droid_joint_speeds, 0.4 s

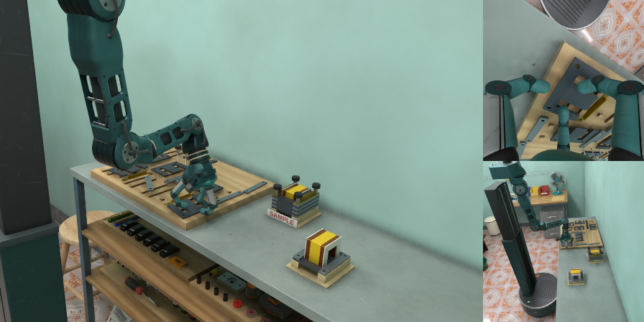R joints -17 2 93 -31 -100 -83, 379 59 37, -2 16 -99, -11 98 16, 47, tips 0 -32 136, 28 16 136, -28 16 137. Torso joints 844. Base. Camera -315 -943 665, 61 71 -36, 77 -64 5

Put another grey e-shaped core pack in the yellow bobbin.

[0.00, 0.00, -0.09, 0.01, 0.07, 0.04, 0.68, 0.000, 0.000, 0.000, 0.000, 0.000, 0.000, 0.000, 0.000, 0.000, 0.000, 0.000, 0.000, 0.000]
